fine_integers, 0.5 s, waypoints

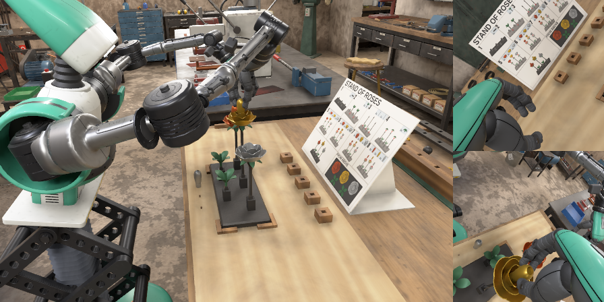R 497 9 295, 1 -1 -100, -46 89 -1, 15, tips 14 31 124, 24 62 125, 6 62 125, -10 40 64, -21 39 58. L 550 320 215, 0 0 -100, -91 41 0, 30, tips 15 -24 124, 23 -69 125, 6 -69 125, -10 -40 66, -21 -39 60. Base. Camera 360 -895 598, 9 89 -44, 99 -12 -4
49723,929,29496,-7446,30484,-182,1541,1443,3139,12391,2393,6186,12530,598,6175,12470,-1018,4025,6361,-2147,3934,5767,55022,31978,21514,-17098,26354,-52,3037,1532,-2397,12405,2313,-6937,12529,620,-6930,12480,-977,-4001,6581,-2108,-3882,5970,0,0,0

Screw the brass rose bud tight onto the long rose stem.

49710,884,29552,9372,29882,-69,41,1823,4982,11800,2201,4978,12144,549,5336,12162,-1009,4019,5892,-2093,3977,5343,54978,31923,21516,-17093,26349,-37,3049,1518,-2409,12405,2303,-6870,12465,623,-6936,12476,-980,-4006,6597,-2080,-3884,5970,-14,-5,1
